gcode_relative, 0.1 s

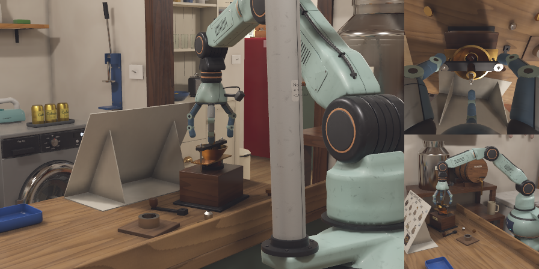R 612 -15 194, 0 0 -100, -3 100 0, 106, tips 0 -61 146, 53 31 146, -53 30 147. Base. Camera -760 713 457, 88 -45 -17, -45 -89 -1

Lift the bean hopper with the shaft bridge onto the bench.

G91 G1 X-0.1 Y-0.2 Z-10.2 A0.0 B0.0 C0.0 S105.9
